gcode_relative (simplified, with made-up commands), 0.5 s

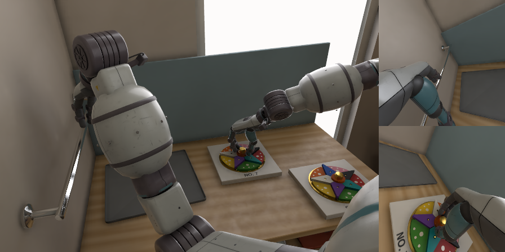R 587 -428 71, 1 -2 -100, 100 2 1, 34, tips 21 31 153, 33 85 155, 9 85 154. L 722 70 361, 0 0 -100, -100 0 0, 119, tips 21 14 152, 30 -130 154, 6 -130 154. Base. Camera 104 377 723, 60 -63 -50, -74 -67 -5

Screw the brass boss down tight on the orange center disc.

T1 G91 G1 X-0.5 Y-1.5 Z0.6 A0.4 B-0.1 C25.0 S33.9
